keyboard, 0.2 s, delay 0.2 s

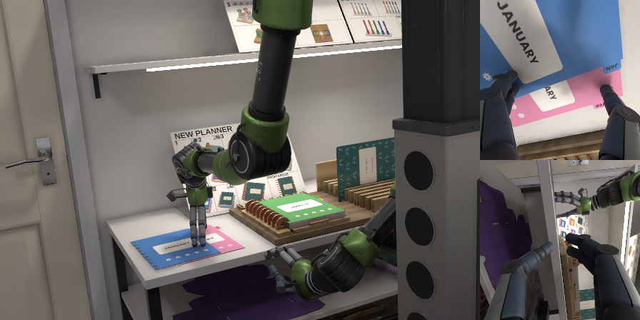R 41 513 1199, -58 -7 81, 4 -100 -5, 18, tips 0 -18 146, 12 17 147, -12 17 146. L -150 497 1411, 0 100 -2, 3 2 100, 126, tips 0 73 145, 12 -71 146, -12 -72 147. Base. Camera 1295, -2 21 98, 100 8 0

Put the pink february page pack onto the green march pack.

L> d16 s10 e1
